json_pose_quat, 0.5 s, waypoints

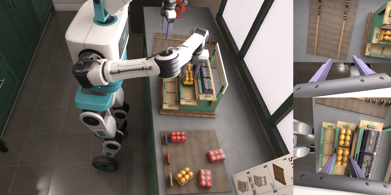R 483 47 988, 0 0 -100, 100 8 0, 50. L 330 350 1029, 0 0 -100, 34 -94 0, 86. Base. Camera 331 -782 1816, -5 61 -79, 99 13 4
{"right": {"position": [0.483, 0.047, 0.988], "rotation": [0.000, -0.680, -0.734, -0.001], "gripper": 0.050}, "left": {"position": [0.330, 0.350, 1.029], "rotation": [0.002, -0.985, -0.173, -0.001], "gripper": 0.086}, "base": [0.000, 0.000, 0.000]}

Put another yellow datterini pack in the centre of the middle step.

{"right": {"position": [0.484, 0.047, 0.971], "rotation": [-0.002, -0.680, -0.734, 0.003], "gripper": 0.048}}
